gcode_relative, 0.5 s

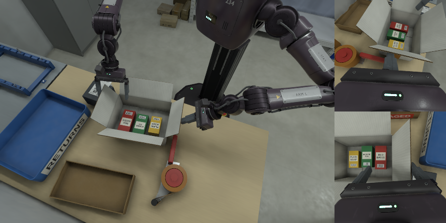R 644 -127 167, 39 31 -87, 63 -78 0, 110. L 512 174 161, 54 -55 -64, -71 -71 0, 0. Base. Camera 789 354 834, -34 -34 -88, -71 70 1

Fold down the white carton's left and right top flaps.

T1 G91 G1 X-33.1 Y46.5 Z10.2 A0.0 B0.0 C0.0 S109.6
T2 G91 G1 X35.8 Y-49.5 Z9.3
